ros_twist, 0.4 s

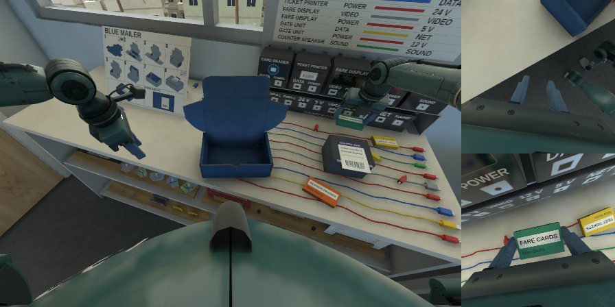R 639 -443 825, 25 -11 -96, -37 -93 1, 87. L 432 249 891, 13 -13 -98, -87 -49 -5, 36. Base. Head 0 50. Camera 107 0 1258, 64 0 -77, 0 -100 0

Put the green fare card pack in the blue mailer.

right_twist: {linear: {x: -0.056, y: 0.062, z: 0.141}, angular: {x: 0.00, y: -0.01, z: 0.15}}
right_gripper: {position: 0.077}
left_twist: {linear: {x: 0.000, y: 0.000, z: 0.000}, angular: {x: 0.00, y: 0.00, z: 0.00}}
left_gripper: {position: 0.036}
cmd_vel: {linear: {x: 0.000, y: 0.000}, angular: {z: 0.000}}
head: {pan: 0.00, tilt: 0.00}
